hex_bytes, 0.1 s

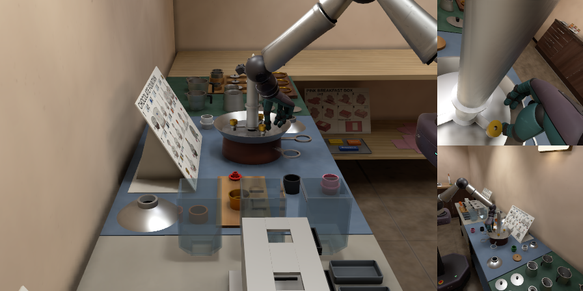R 168 522 1408, -9 99 10, 77 0 64, 30, tips 10 23 125, 24 67 125, 7 68 125, -10 40 66, -22 39 60. Base. Camera 642, 0 39 92, 100 1 0

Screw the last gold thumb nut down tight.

7F97E98008008008009F281980D7F9800800800800800800800800800800800800800800800
